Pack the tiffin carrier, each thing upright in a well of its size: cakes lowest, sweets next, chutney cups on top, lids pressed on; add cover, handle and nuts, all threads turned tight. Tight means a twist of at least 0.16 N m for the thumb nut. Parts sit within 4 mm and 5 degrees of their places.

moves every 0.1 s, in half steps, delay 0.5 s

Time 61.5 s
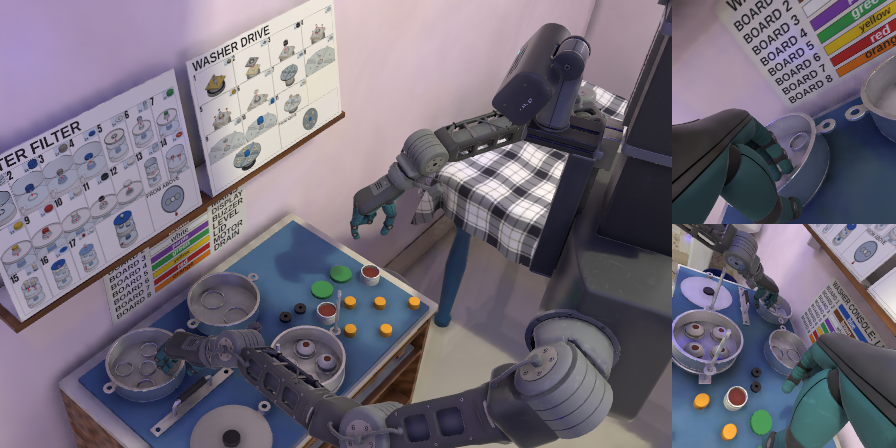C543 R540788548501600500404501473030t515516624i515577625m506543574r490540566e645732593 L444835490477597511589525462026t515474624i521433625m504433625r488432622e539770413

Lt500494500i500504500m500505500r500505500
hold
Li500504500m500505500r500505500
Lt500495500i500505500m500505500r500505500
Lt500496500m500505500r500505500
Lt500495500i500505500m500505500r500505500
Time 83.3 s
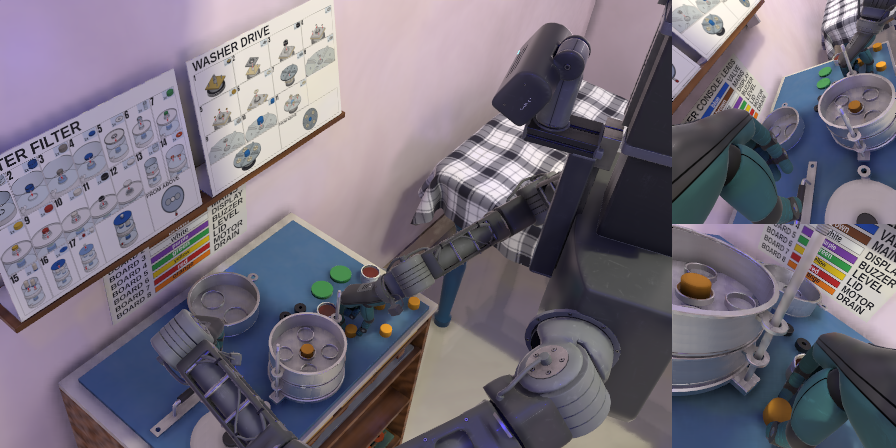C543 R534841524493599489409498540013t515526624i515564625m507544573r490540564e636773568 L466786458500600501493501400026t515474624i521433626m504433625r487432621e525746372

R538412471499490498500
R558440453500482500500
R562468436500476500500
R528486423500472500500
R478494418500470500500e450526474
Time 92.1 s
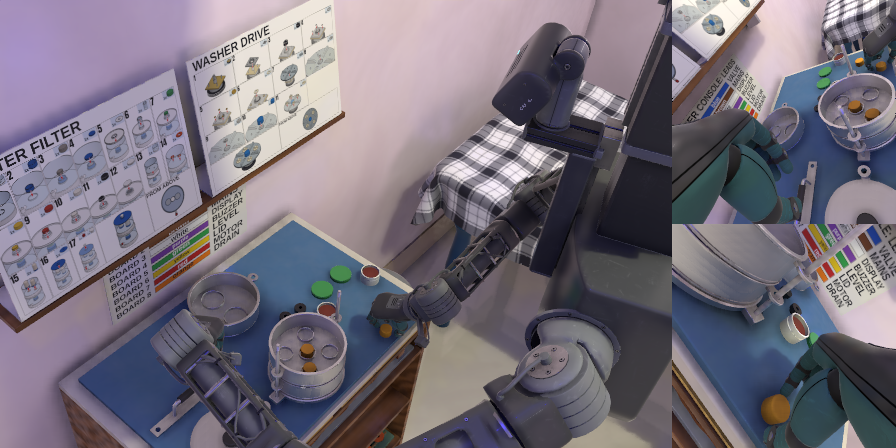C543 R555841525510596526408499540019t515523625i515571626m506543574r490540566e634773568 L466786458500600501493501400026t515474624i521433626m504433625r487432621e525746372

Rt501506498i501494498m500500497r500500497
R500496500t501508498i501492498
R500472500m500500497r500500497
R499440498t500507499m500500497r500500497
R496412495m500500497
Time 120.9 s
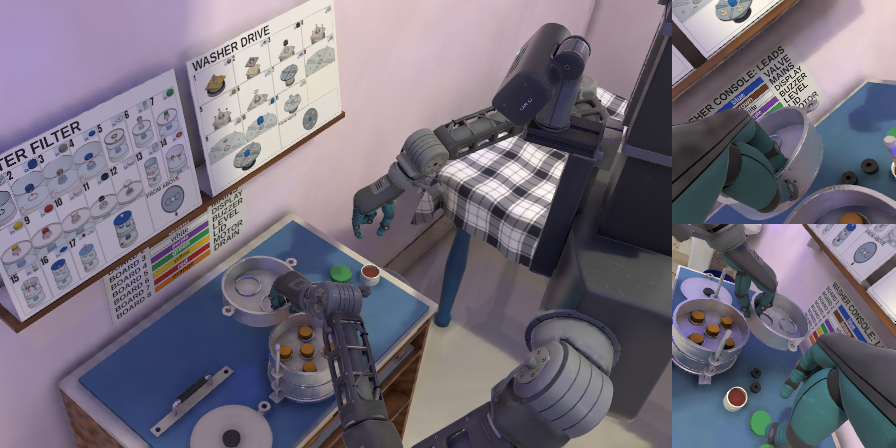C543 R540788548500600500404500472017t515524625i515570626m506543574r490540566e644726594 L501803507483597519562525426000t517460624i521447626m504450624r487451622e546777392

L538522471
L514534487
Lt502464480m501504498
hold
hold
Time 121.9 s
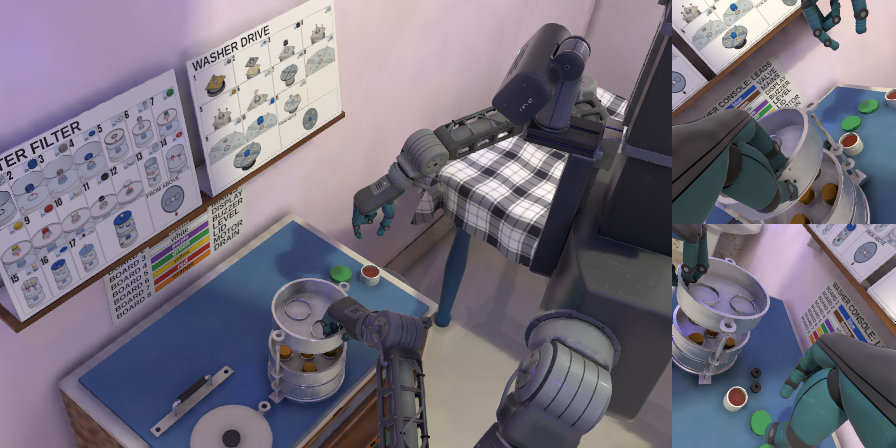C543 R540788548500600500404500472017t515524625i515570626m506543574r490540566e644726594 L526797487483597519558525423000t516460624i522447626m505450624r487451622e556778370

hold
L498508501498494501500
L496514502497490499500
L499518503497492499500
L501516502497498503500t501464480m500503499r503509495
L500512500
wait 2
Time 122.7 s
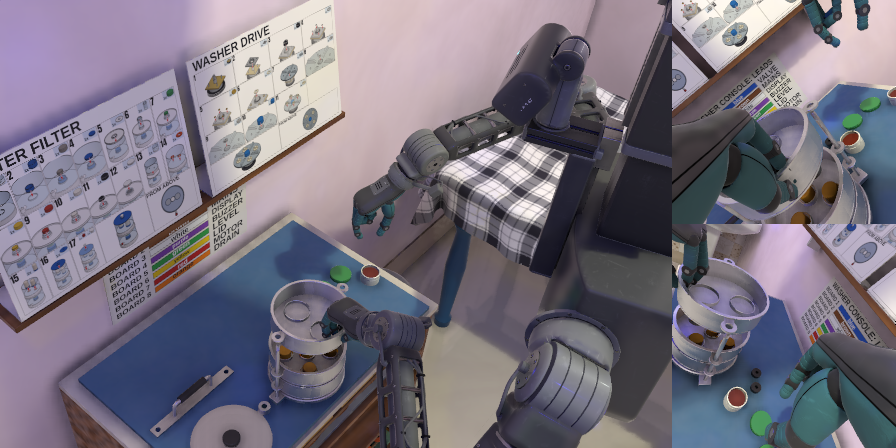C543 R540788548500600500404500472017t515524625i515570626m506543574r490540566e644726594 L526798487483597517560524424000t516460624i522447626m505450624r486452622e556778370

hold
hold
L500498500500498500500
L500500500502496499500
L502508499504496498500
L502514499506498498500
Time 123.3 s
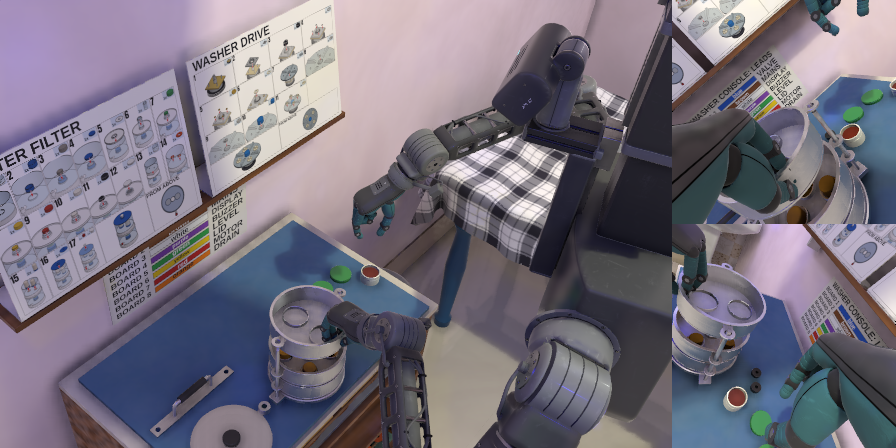C543 R540788548500600500404500472017t515524625i515570626m506543574r490540566e644726594 L526801487482597515562523425000t516460624i522447626m505450624r487451622e557779372

L499510498
L497502499502500499500
hold
Lt500464480
L501504502
L501520502502502499500
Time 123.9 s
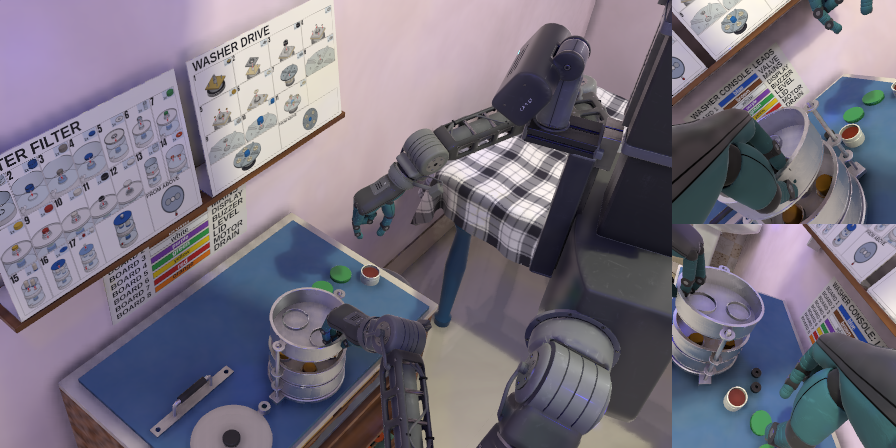C543 R540788548500600500404500472017t515524625i515570626m506543574r490540566e644726594 L526803487483597517564524427000t516460624i522447626m505450624r487451622e559780371

L501538502504502498500
L500546500
L500538500e506500493
L500522500
hold
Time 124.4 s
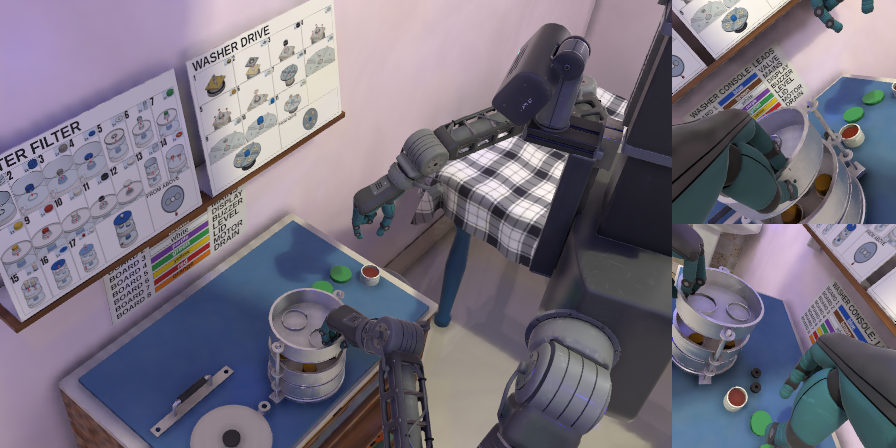C543 R540788548500600500404500472017t515524625i515570626m506543574r490540566e644726594 L526804487484597517564524427000t516460624i522447626m505450624r487451622e559780371

hold
Lt499465480m500502499r502510494
R499502498t500494500i500505500 L500502500500500500500t499472486i498519491r502507496
R490514491500498500500t500487500i500512500 Lt499490497i499507498m500501500r501502499
R478530485 L500500500t500501500i501499500m500499500r500499500
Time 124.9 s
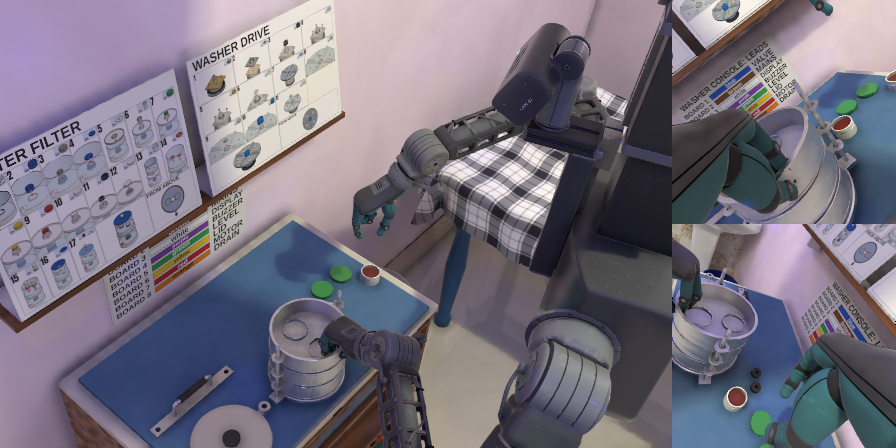C543 R540788548500600500404500472017t515524625i515570626m506543574r490540566e644726594 L526812487485597519563524427000t516460624i522447626m505450624r487451622e561780370

R467556479500496500500 Lt500503500i501497500m500497500r500497500
R461576475500494500500e450544489 L500500500t500505500i501496500m500495500r500495500
R460588472498494501500e447548483 Lt499514500i500489498m500486500r499483500
R458586472499496503500e450550480 Li500486499m500486501r500487500
R460588474501496502500e453552477 Lt499507500i499491499r500491499
R461584475501496502500e454550474 Lr500495500
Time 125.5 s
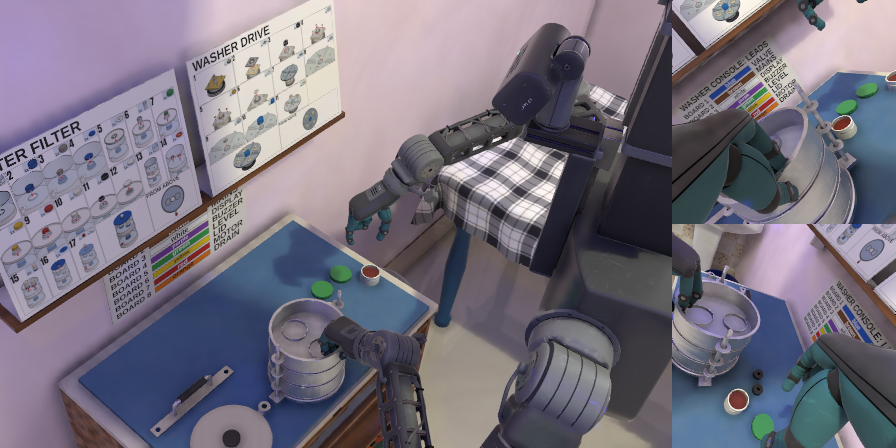C543 R537792546500600500404500471034t515513625i515581626m506543574r490540566e641728594 L526812487485597519563524427000t516462624i521445626m505449625r488450622e561780370

R466578477501496502500
R471572482501496502500 L500494500
R478564485 L500474500
R484550489500498500500 L497448497
R491528495 L478426490497508499500
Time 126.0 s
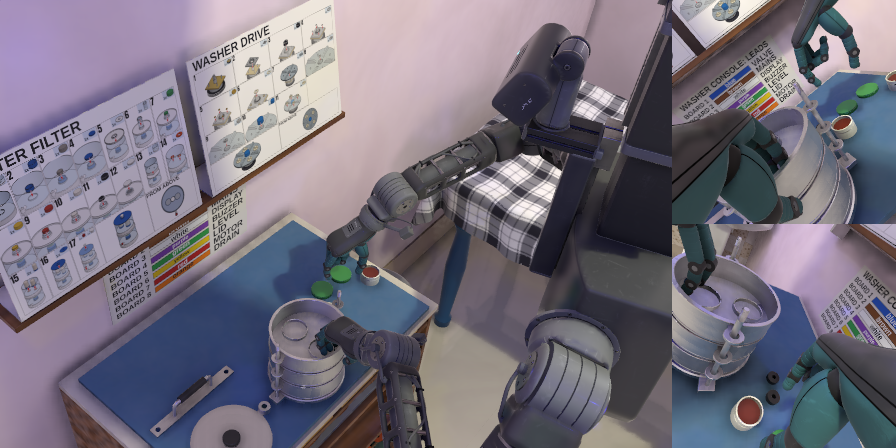C543 R527815539500600500406500467036t515512625i515582626m506543574r490540566e628741590 L526812487485597519563524427027t515474624i521432625m505434625r488435621e561780370

L456422480495516498500
R498500501 L429442467492526497500
L415466458489532496500
L403480452489534496500m499499500
L401482451489536496500
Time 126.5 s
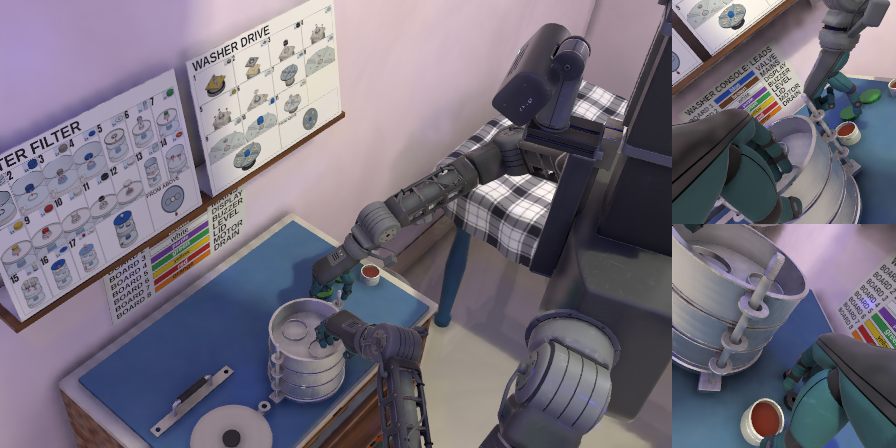C543 R521831535500600500407500464036t515512625i515582626m506543574r490540566e619751583 L525805487485597519563524426026t515474624i521432625m505433625r487432622e559780370

L401482453491536495500
L403482452491536495500
L406482453489536496500
L406482453490536498500
L405482456490536498500
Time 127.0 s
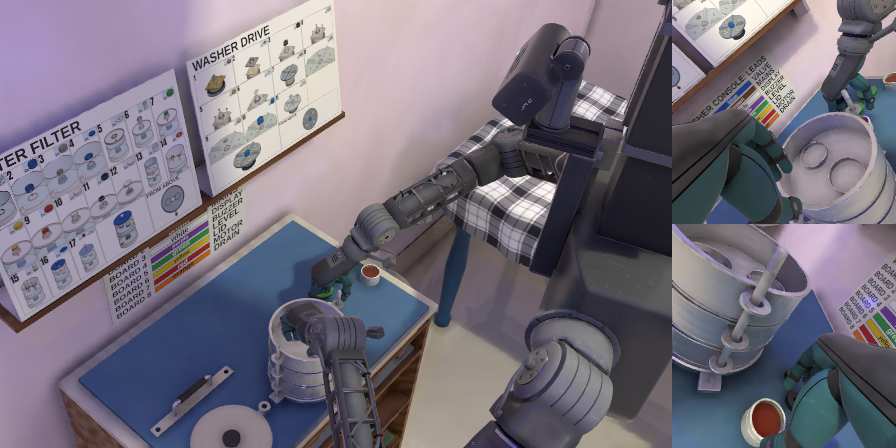C543 R520831535499600500407499464036t515512625i515582626m506543574r490540566e619751583 L506794477491599514543516411027t515474624i521432625m504433625r487432622e544765363

L409484456489534496500
L423486463490530498500
L442488472493522499500
L470494485496512500500
hold
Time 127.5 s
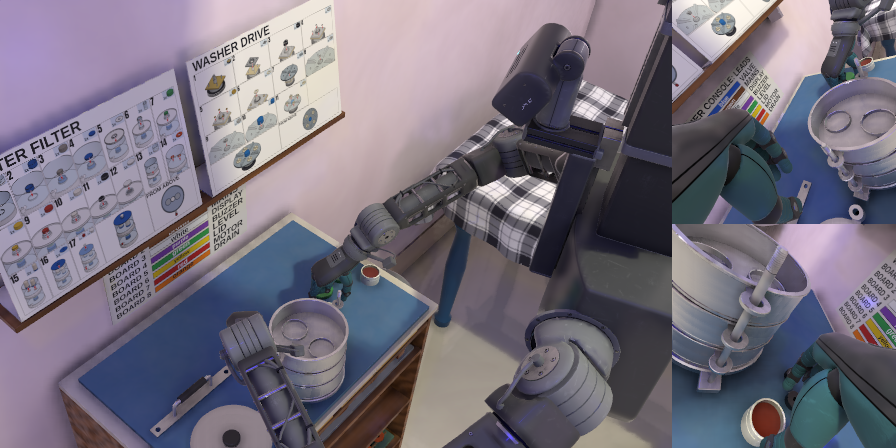C543 R520831535499600500407499464036t515512625i515582626m506543574r490540566e619751583 L481789465497600507513507401027t515474624i521432625m504432625r487432622e533752363

L499502498
hold
R500502500 L500502500500500500500
R498518501
R498536501
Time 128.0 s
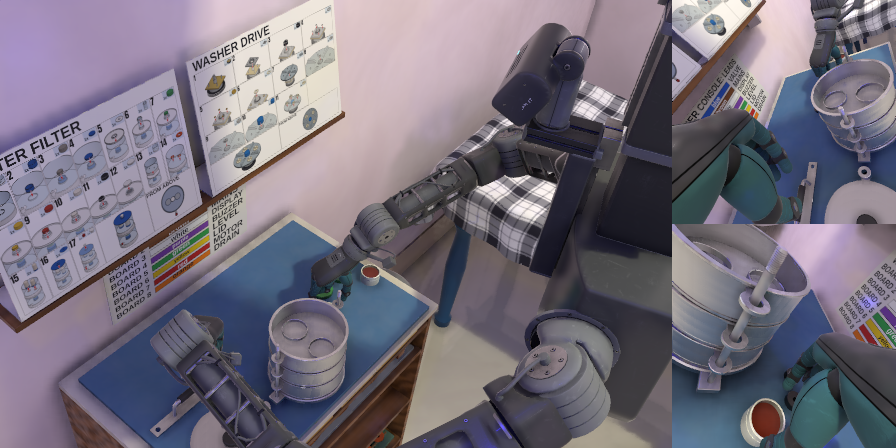C543 R520831535499600500407499464036t515512625i515582626m506543574r490540566e619751583 L466786458500600501493501400027t515474624i521432625m504432625r487432622e525747372

R499544498
R499540498
R500526500
hold
hold
hold
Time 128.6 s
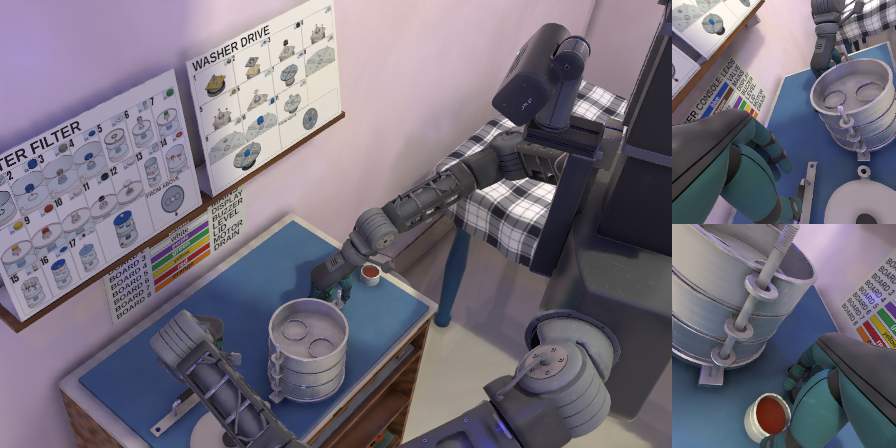C543 R520836535500600500407500464036t515512625i515582626m506543574r490540566e618753582 L466787458500600501493501400027t515474624i521432625m504432625r487432622e525747372

hold
Rt500507500i500495500
hold
Rt500507500i500495500
Rt500505500i500495500
Rt500499500i500499500
Rt500503499i500495499
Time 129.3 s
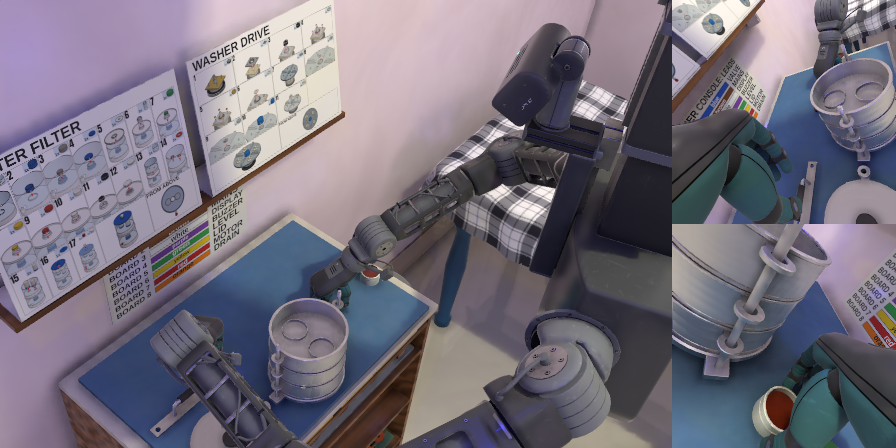C543 R520840535500600500407499464036t515512625i515582626m506543574r490540566e617755580 L466787458500600501493501400027t515474624i521432625m504432625r487432622e525747372

Rt501508498i501491498m500500497r500500497
Rt501512498i501489498
R500496500m500500497r500500497
R500474500t501512498i501490499m500500497r500500497
R498446501m500500497
R499420503m500500497r500500497
R501402502e509456527
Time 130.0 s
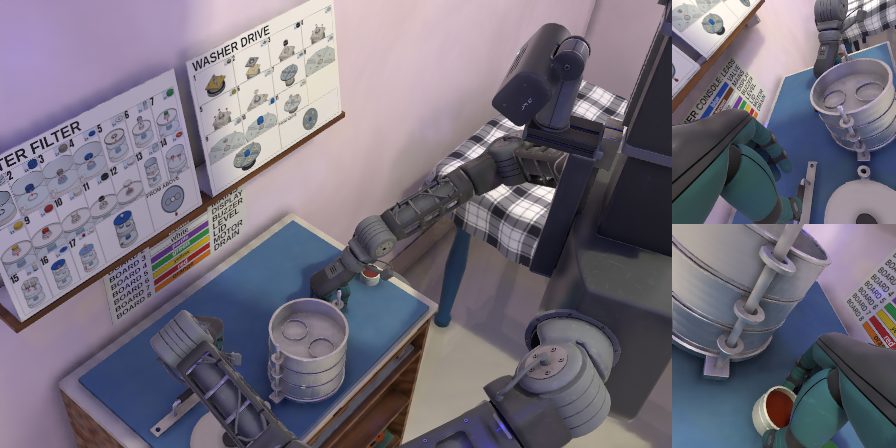C543 R520840535500600500407500464026t515518624i515575625m506543572r490540564e617755580 L466787458500600501493501400027t515474624i521432625m504432625r487432622e525747372

R500394500i501488498m500500497r500501497
R498396496500498500500
R489404481500494500500
R478414459500490500500t500511498m500501498r500501498
R465436434500486500500
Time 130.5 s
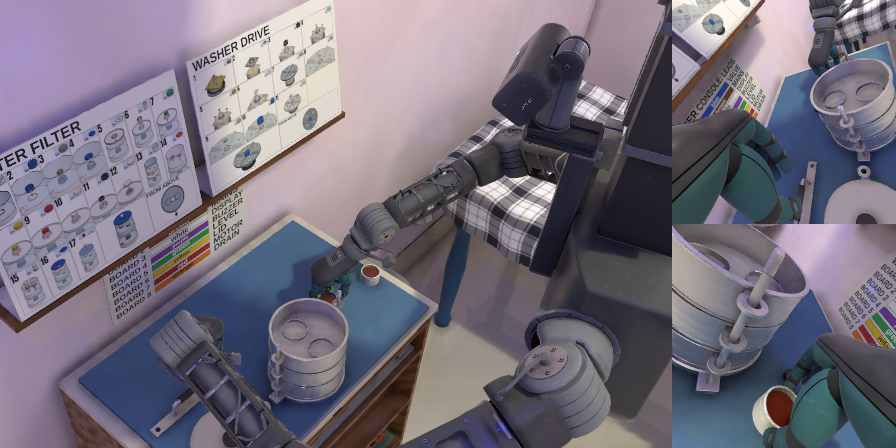C543 R520828535499600500407499464025t515520624i515575625m506543568r490540560e619752583 L466787458500600501493501400027t515474624i521432625m504432625r487432622e525747372

R458456418500482500500 L499498498
R453468411499480498500m500501498r500501499e422504466
R452470409499480498500e418500461
R455478415500480500500
R461494423500482500500
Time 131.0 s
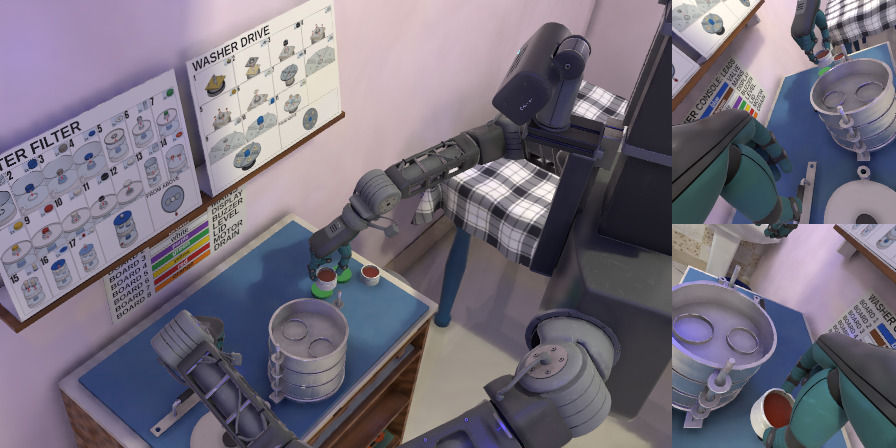C543 R517804530499600500409499460025t515520624i515575625m506544564r490542557e618743587 L466787458500600501493501400027t515474624i521432625m504432625r487432622e525747372

R473518448500488500500
R487534475
R498530494
hold
hold
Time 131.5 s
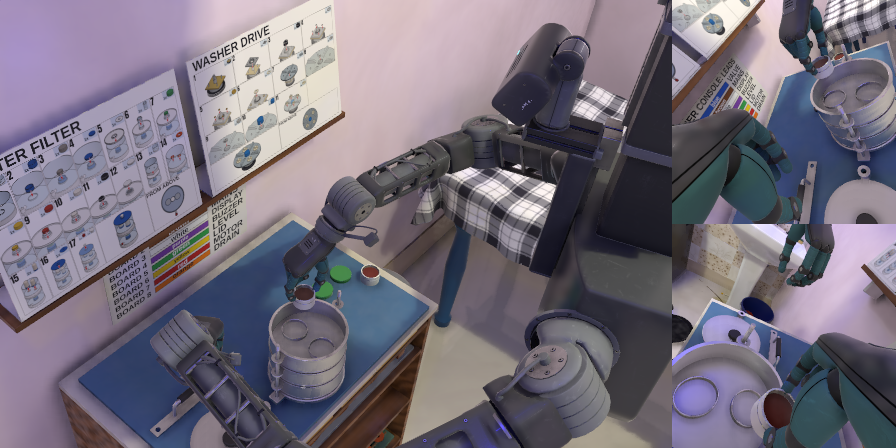C543 R505796508500600500417500444025t515520624i515575625m506545562r490543555e599744578 L466786458500600501493501400027t515474624i521432625m504432625r487432622e525747372

R500500500
R500504500
R500524500
R498546501
R498556501
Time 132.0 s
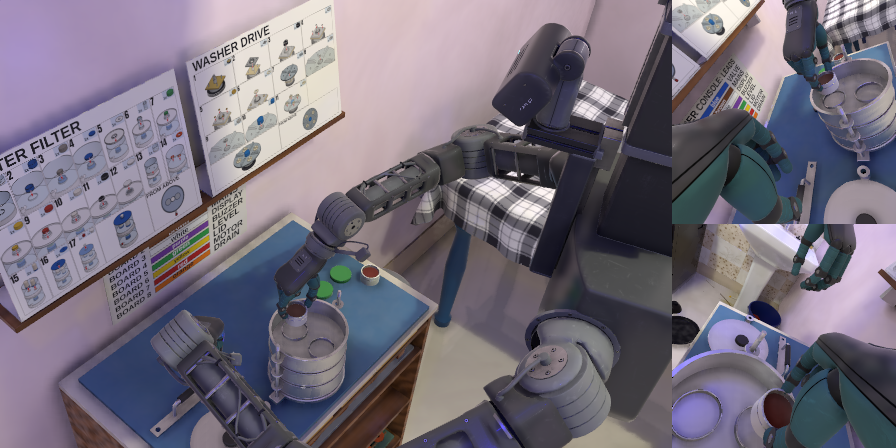C543 R503801502500600500419500441025t515520624i515575625m506545562r490543555e593747573 L466786458500600501493501400027t515474624i521432625m504432625r487432622e525747372

R500548500
R500528500
hold
hold
hold
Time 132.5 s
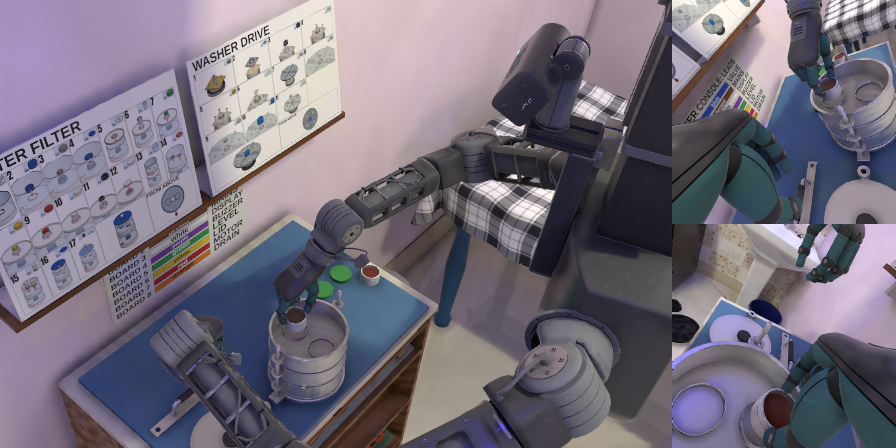C543 R502808502500600500419500441025t515520624i515575625m506545562r490543555e593749572 L466786458500600501493501400027t515474624i521432625m504432625r487432622e525747372

Rt500505499i500494499
R500500500t501500500i500499500
Rt500498500i500502500
Rt500496500i500504500
Rt500494500i500507500m500499503r500499503
Rt500494500m500499506r500498506
Rt500496500i500503500r500498508
Rm500500506r500498506
Rm500500506r500499504
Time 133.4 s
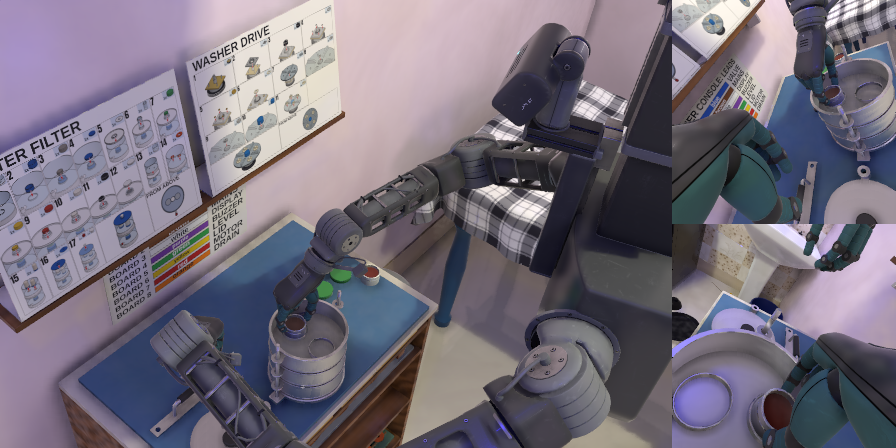C543 R502812502500600500419500441028t515518624i515576625m506545562r490543555e594751570 L466786458500600501493501400027t515474624i521432625m504432625r487432622e525747372

Rm500500505r500500502
R501484502m500500503r500500502
R502456506
R516440526500496500500m500500501e513466531
R536444554500492500500
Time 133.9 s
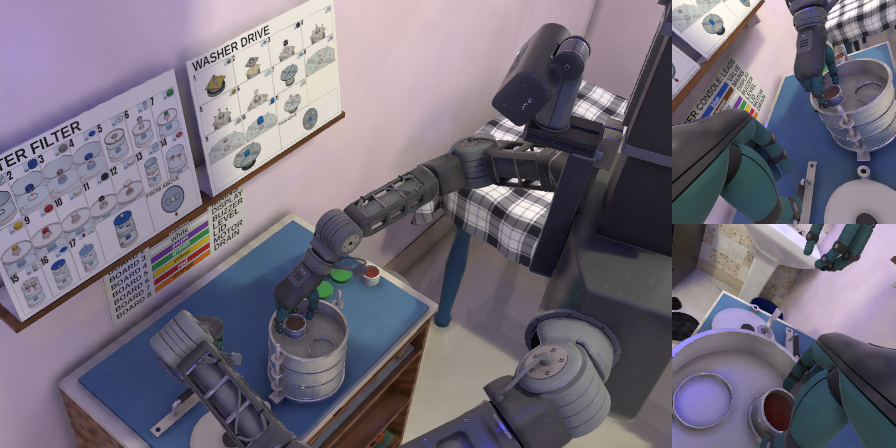C543 R502812502500600500419500441037t515511624i515582625m506544569r490540563e594751570 L466786458500600501493501400027t515474624i521432625m504432625r487432622e525747372

R553468582500490500500
R561496591499490498500
R564518594499490498500
R564526594500488500500
R563528595500488500500
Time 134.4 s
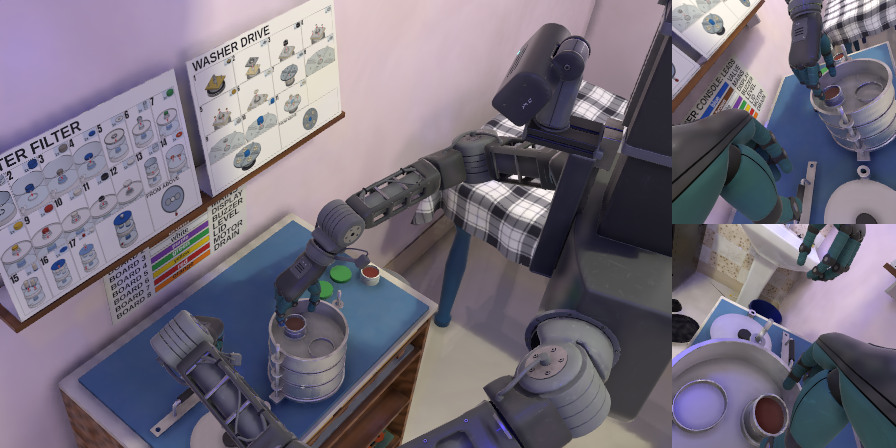C543 R504805504499600500420499441037t515511624i515582625m506544574r490540566e595748573 L466786458500600501493501400027t515474624i521432625m504432625r487432622e525747372

R563528595498488501500
R563528595499490498500
R563528595500490500500e565472520
R562530593500488500500
R562534593500488500500
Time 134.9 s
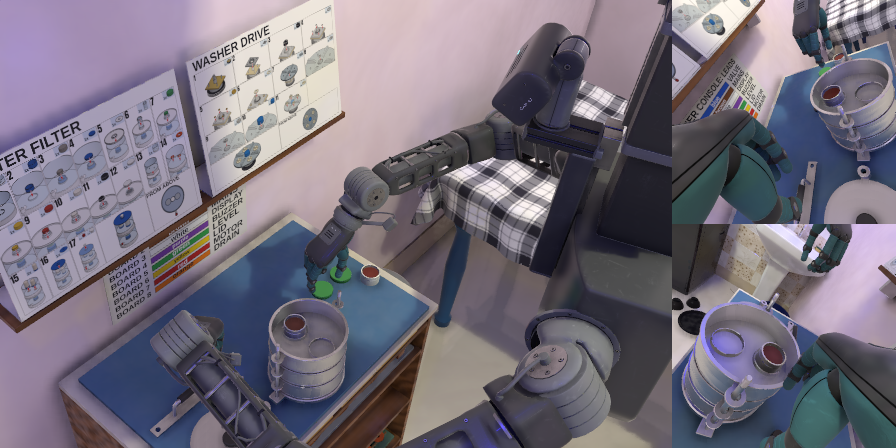C543 R519804527499600500425500433037t515511624i515582625m506544574r490540566e614742586 L466786458500600501493501400027t515474624i521432625m504432625r487432622e525747372

R556548585500490500500
R548570571500492500500
R533580551500494500500
R517576525
R506556508
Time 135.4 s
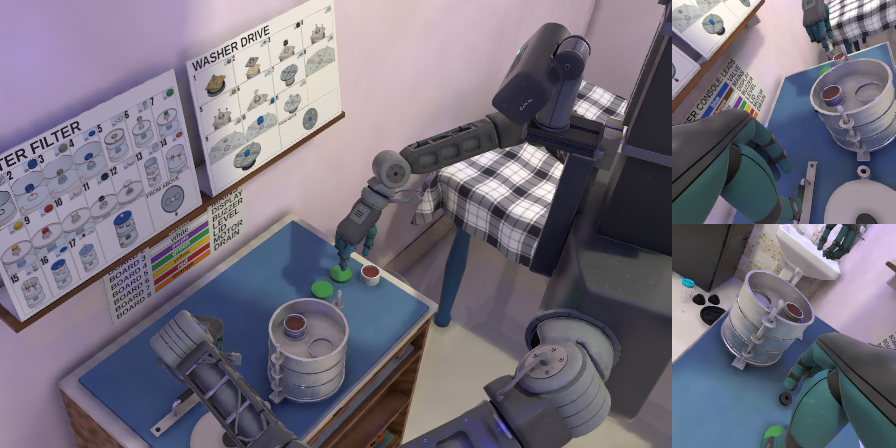C543 R535811551499600499432499426037t515511624i515582625m506544574r490540566e633736592 L466786458500600501493501400027t515474624i521432625m504432625r487432622e525747372

R501528502
hold
hold
hold
R500518500
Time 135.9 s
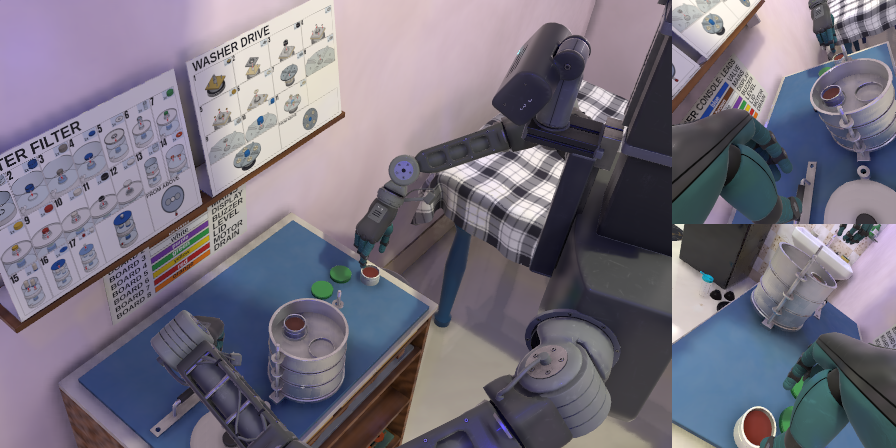C543 R546828567499600498437498422037t515511624i515582625m506544574r490540566e638739591 L466787458500600501493501400027t515474624i521432625m504432625r487432622e525747372

R500536500
R499544498
R499538498
R500524500
hold
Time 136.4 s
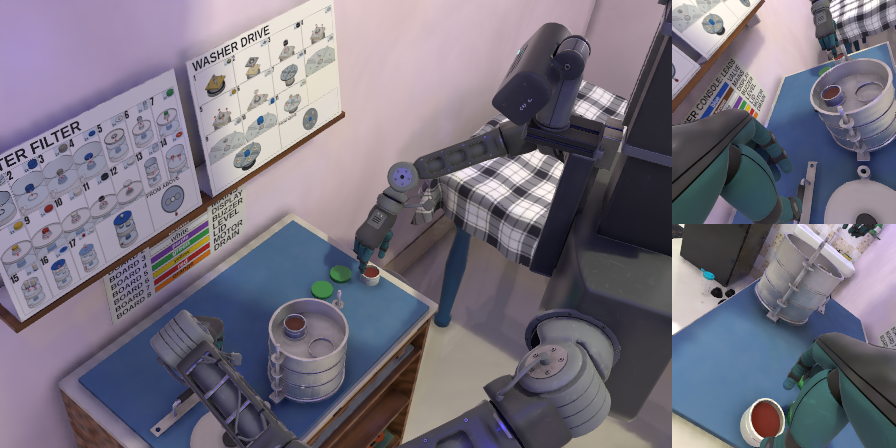C543 R546831567499600499437499422037t515511624i515582625m506544574r490540566e638740591 L466786458500600501493501400027t515474624i521432625m504432625r487432622e525747372

R498500501
hold
Rt500505500i500495500
hold
Rt500505500i500495500
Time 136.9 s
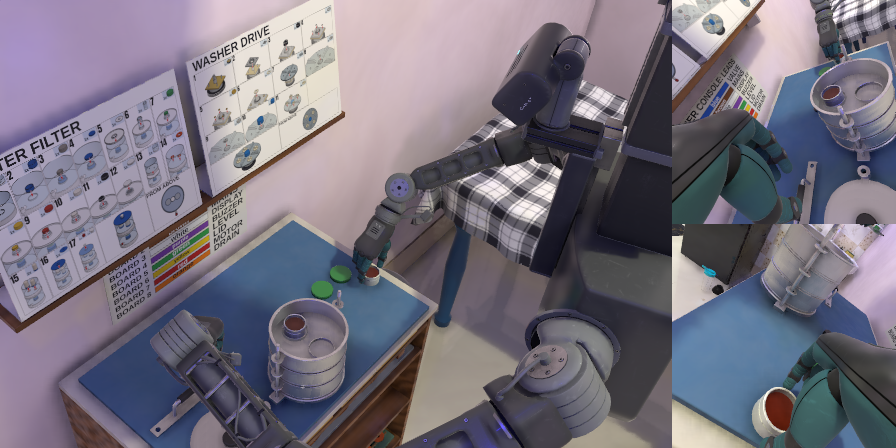C543 R546840567500600499437499422037t515511624i515582625m506544574r490540566e635745588 L466786458500600501493501400027t515474624i521432625m504432625r487432622e525747372

Rt500504500i500495500
Rt500503500i500495500
Rt500499500i500499500
Rt500503500i500496500
Rt501508499i501492499m500500497r500500497
R500496500t501512498i502489498
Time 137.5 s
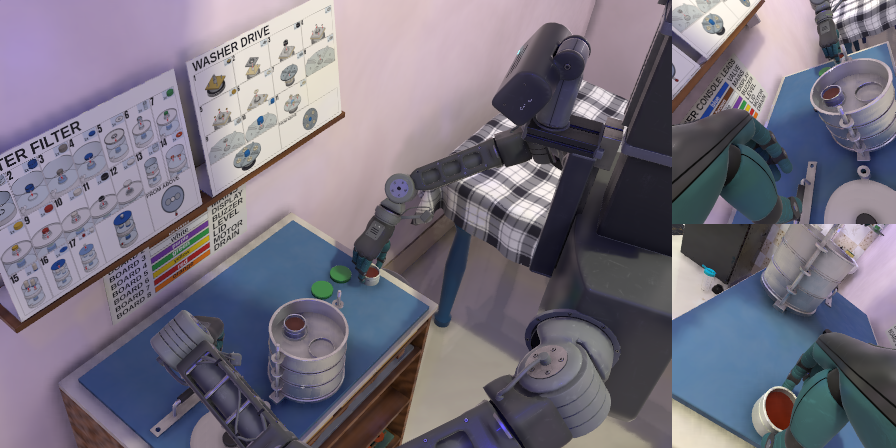C543 R546840567500600499437499422030t515516624i515577625m506544574r490540566e635745588 L466786458500600501493501400027t515474624i521432625m504432625r487432622e525747372

R500470500m500500497r500500497e502480510
R500440500t501513499i501488498m500500497r500500497e512462517
R499410503m500500497r500500497
R501394497m500500497r500500497
R502388484m500500497r500501497
R501392467
R503414440499502498500m500500497r500501497
